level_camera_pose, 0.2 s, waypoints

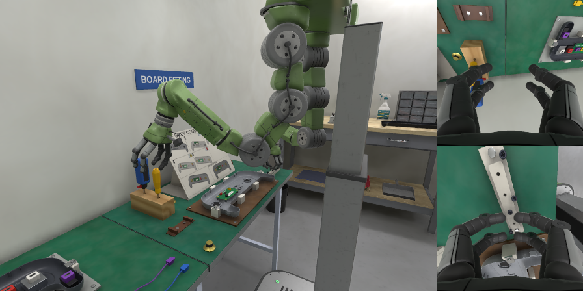R 299 484 1308, -6 100 -6, 69 0 -73, 12, tips 18 -14 130, 18 14 131, -18 13 131, -18 -14 131. L -235 259 750, -38 93 1, -50 -19 -85, 62, tips 18 39 147, 18 -39 147, -18 -39 147, -18 39 147. Base. Camera 519, 0 25 97, 100 1 0
R575621577494600494569500427012t500500500i500500500m500500500r500500500 L441565438462593501450481415062t500500500i500500500m500500500r500500500 B500500500

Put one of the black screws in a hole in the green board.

R575623577494600494569500427012i500499500r500501500 L441565438462593502450481415063
